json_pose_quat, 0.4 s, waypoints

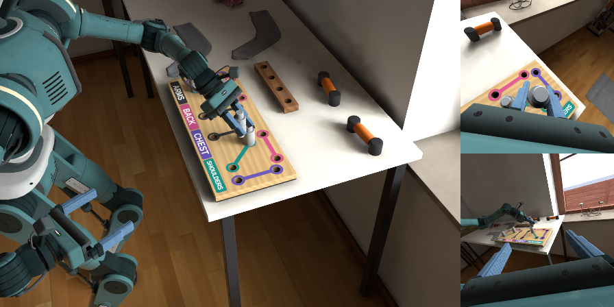R 285 -390 255, 71 70 -10, 69 -72 -5, 110. L 571 -36 142, 58 -39 -72, -56 -83 -1, 31. Base. Camera 542 -1016 983, -1 72 -69, 100 -4 -6
{"right": {"position": [0.285, -0.390, 0.255], "rotation": [0.268, -0.692, -0.263, -0.617], "gripper": 0.110}, "left": {"position": [0.571, -0.036, 0.142], "rotation": [0.106, 0.885, -0.275, 0.360], "gripper": 0.031}, "base": [0.000, 0.000, 0.000]}

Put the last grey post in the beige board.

{"left": {"position": [0.544, -0.075, 0.084], "rotation": [0.120, 0.876, -0.302, 0.356], "gripper": 0.000}}
